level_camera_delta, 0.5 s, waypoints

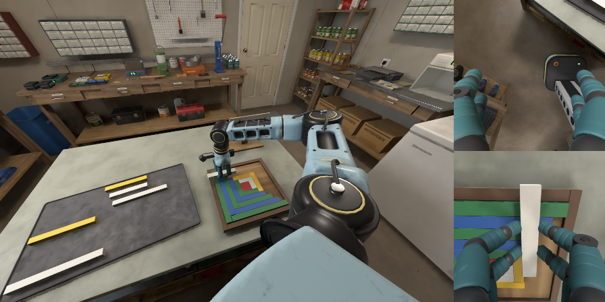R -22 531 444, -1 100 -1, -32 0 95, 16, tips 19 -15 130, 19 17 131, -19 16 131, -19 -16 130. L -529 308 -155, 0 100 0, 68 0 73, 112, tips 19 66 131, 19 -66 131, -19 -66 131, -19 66 131. Base. Head -47 42. Camera 611, 0 67 74, 100 0 0

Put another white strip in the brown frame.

R585529555501503500485t500511495i500481492m500482492r500518493 L500500500 B500500500
